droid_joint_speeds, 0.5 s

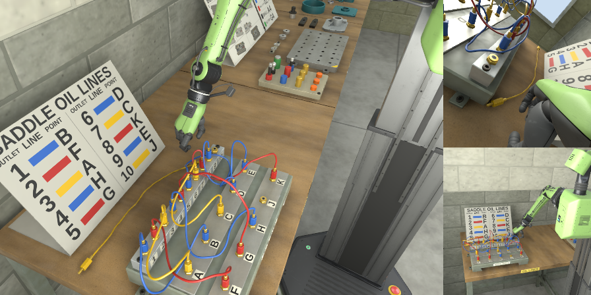R joints -59 78 83 5 76, 240 -558 39, -11 -5 -99, 99 2 -11, 23, tips 17 21 106, 17 73 108, 6 44 74, -10 40 66. Torso joints 869. Base. Camera 869 -83 706, -65 -39 -65, -53 85 3

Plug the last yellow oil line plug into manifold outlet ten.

[0.00, -0.01, -0.01, 0.00, -0.01, 0.76, 0.000, 0.000, 0.000, 0.000, 0.000, 0.000, 0.000, 0.000, 0.000, 0.000, 0.000, 0.000, 0.000, 0.022, 0.001, 0.127]
